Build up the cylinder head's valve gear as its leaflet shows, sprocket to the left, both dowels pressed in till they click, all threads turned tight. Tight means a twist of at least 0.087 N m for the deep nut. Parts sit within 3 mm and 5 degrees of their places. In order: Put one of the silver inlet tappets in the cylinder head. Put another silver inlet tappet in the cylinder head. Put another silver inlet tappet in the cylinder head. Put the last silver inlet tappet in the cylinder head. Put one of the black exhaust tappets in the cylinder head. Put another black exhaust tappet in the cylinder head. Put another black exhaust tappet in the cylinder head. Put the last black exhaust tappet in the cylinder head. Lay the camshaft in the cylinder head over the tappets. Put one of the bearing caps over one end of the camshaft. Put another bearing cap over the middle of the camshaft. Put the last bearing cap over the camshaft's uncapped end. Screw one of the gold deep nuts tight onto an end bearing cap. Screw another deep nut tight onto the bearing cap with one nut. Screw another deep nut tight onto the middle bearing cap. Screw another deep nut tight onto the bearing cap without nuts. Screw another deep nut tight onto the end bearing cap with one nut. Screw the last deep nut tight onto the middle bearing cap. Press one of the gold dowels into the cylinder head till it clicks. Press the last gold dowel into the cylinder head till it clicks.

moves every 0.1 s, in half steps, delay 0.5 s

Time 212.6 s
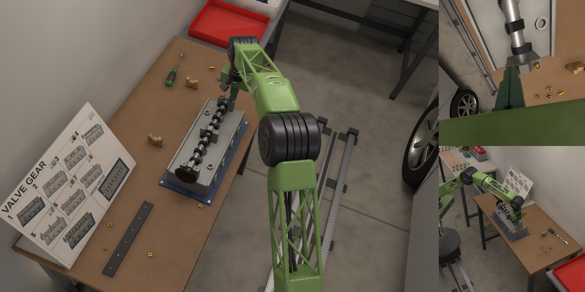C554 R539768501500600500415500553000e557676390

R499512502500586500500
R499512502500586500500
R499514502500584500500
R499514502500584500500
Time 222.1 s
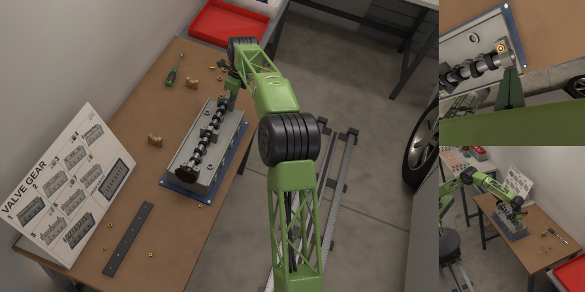C554 R539768501500600500560500580000e557676391

R499512502500582500500
R499512502500582500500
R499512502500582500500
R499512502500582500500
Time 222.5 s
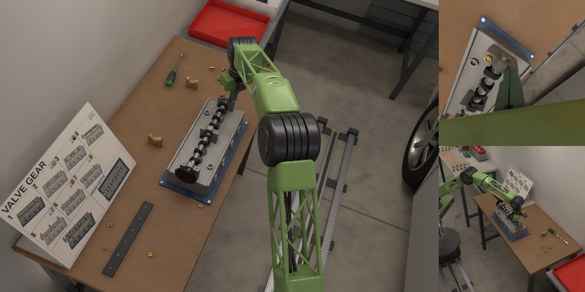C554 R539768501500600500595500532000e557676391

R497512500500582500500
R499512502500582500500
R499512502500582500500
R499512502500582500500
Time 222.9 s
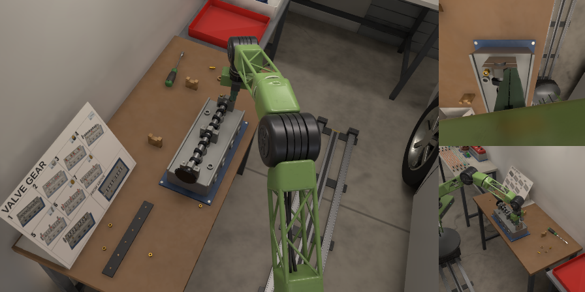C554 R539768501500600500596500472000e557676391

R499512502500582500500
R499512502500582500500
R499512502500580500500
R500512503500556500500
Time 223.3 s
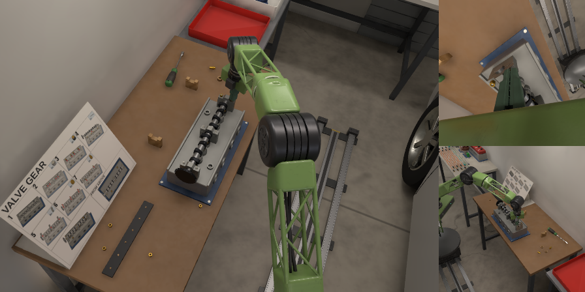C554 R539768501500600500563500422000e557676391

R500512503500524500500
hold
hold
R500502503
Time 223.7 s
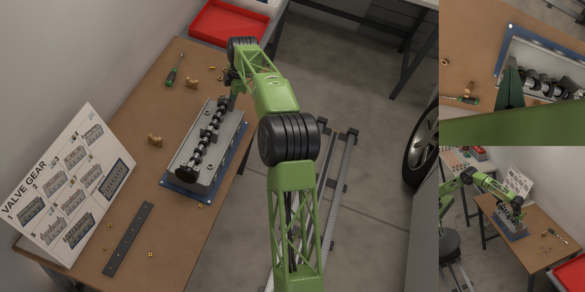C554 R539768501500600500508500400000e557676391

R503492502500500500512
R507490501
R510490500
R507498501
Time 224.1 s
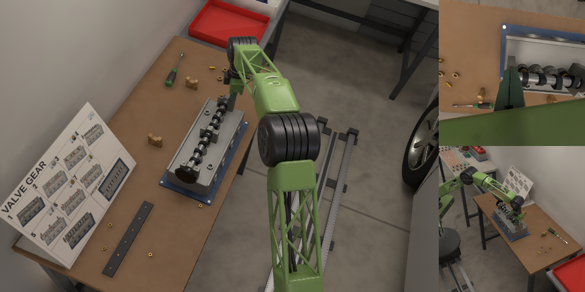C554 R539768501500600500498500400000e557676391

hold
hold
hold
hold
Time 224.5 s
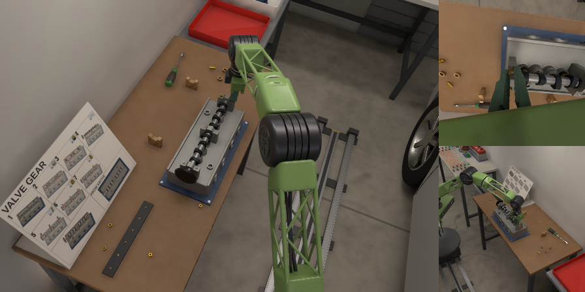C554 R540767501500600500498500400018e558676390

R500504500500508500497
R501508498500516500500
R501510498500520500500
R501508498500518500485
R501504498500512500500
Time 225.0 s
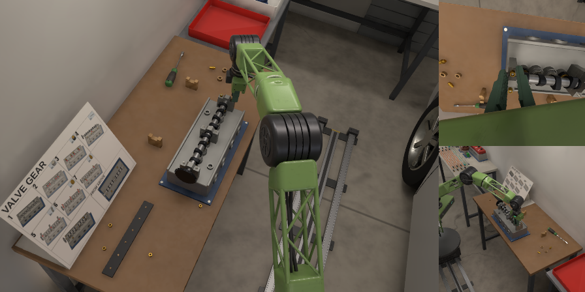C554 R541767501500600500498500400018e558676390

hold
R500500500
hold
hold
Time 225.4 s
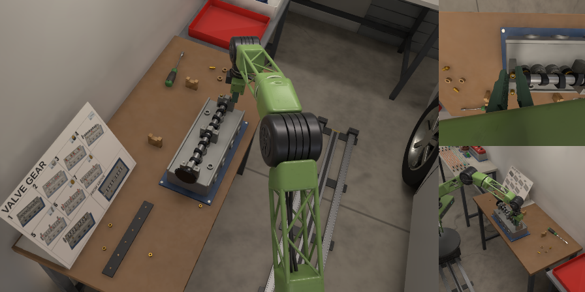C554 R541768501500600500485500401010e558676390

R501500498500516500500
R500500497500532500500
R500500497500540500500
R500500497500540500500
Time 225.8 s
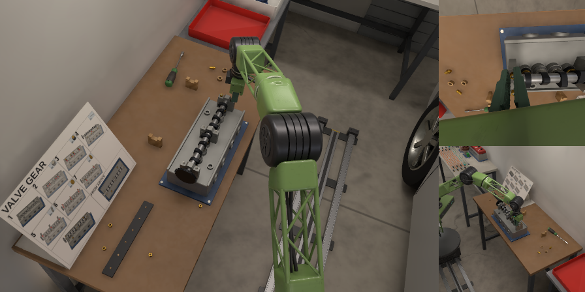C554 R541768501500600500483500401009e558676390

R500500497500540500500
R500500497500540500500
R498500499500542500500
R498500499500542500500
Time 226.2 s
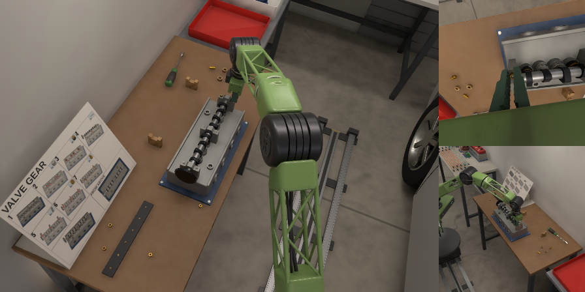C554 R541768501500600500465500406009e558675390

R498500499500540500500
R498500499500540500500
R498500499500542500500
R498500499500538500500
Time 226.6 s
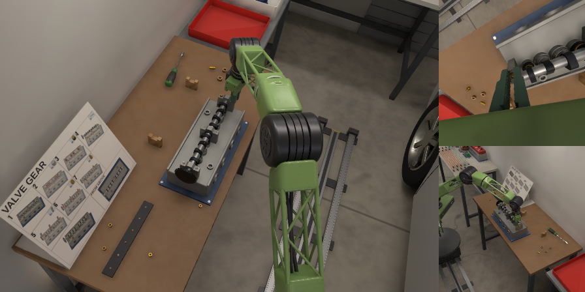C554 R541768500500600500439500421010e558675390

R500500500500524500500
hold
hold
R500498500500500500510
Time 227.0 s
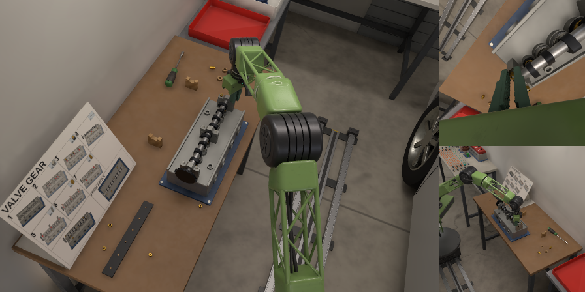C554 R540768500500600500416500445010e558675389

R500498500500500500507
hold
hold
hold
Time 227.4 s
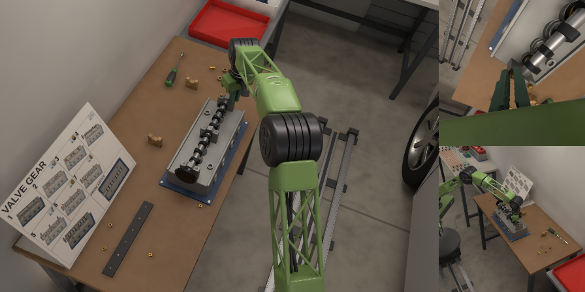C554 R540768500500600500413500451010e557675389

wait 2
R500496500
R500492500
R500486500
R500482500500498500503
R499482494500492500500
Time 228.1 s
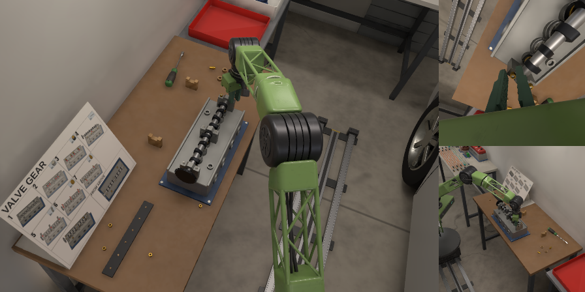C554 R540768500500600500413500451018e558675389

R496484489500482500500
R495490481500468500500
R492494474500456500500
R490496467502446501500
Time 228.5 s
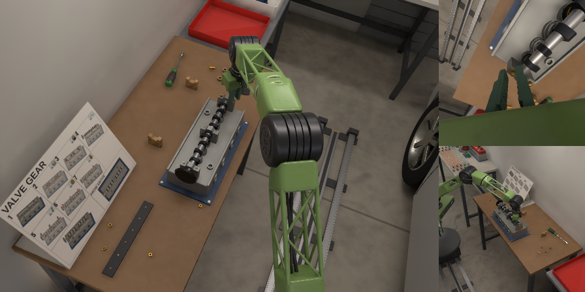C554 R540765500500600500413500451020e558674389

R490498464502438501500
R489498461502434501500
R489496461500434503500
R488498460499434502500
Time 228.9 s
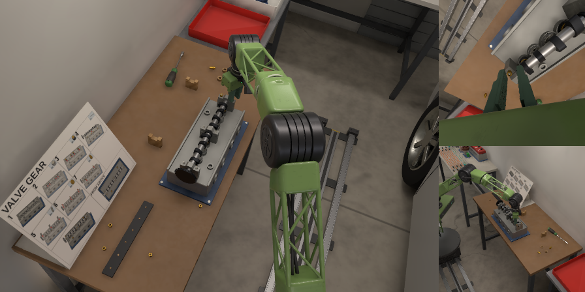C554 R539763496500600500426500432021e557670385

R488498460500434500500
R486498459499434502500
R488496460499432502500
R489498461499432502500
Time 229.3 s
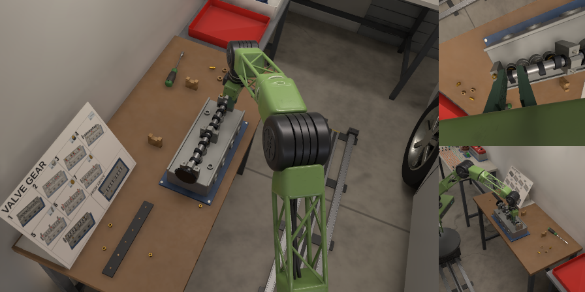C554 R537762488498600501466500406021e557663379

R488498460499434502500
R489498459499434502500
R489498459499434502500
R491498460499434502500
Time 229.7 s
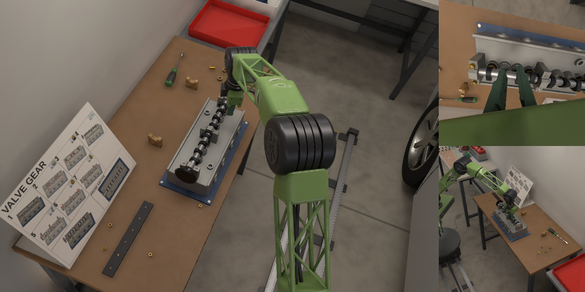C554 R534762479497600500516500401021e556657373

R489498461499434502500
R488496460497432500500
R489498459497432500500
R489498459497434500500
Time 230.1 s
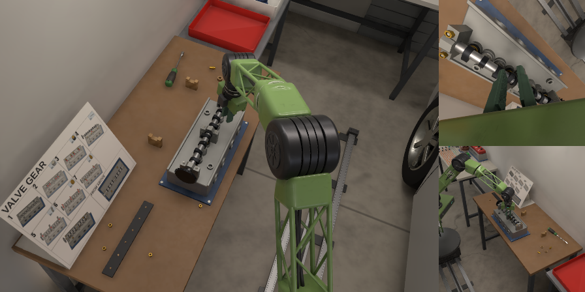C554 R532762470497600498562500422021e555652368

R491496460497434500500
R489498461497434500500
R491500460497434500500
R491498460498434499500
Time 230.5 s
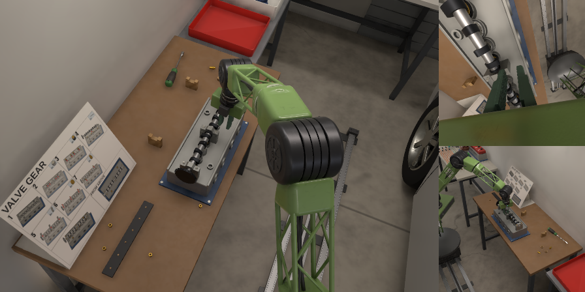C554 R529761461498600495592500462021e554648363

R491498460498432499500
R489498461498432499500
R491498463498434499500
R491496460498434499500
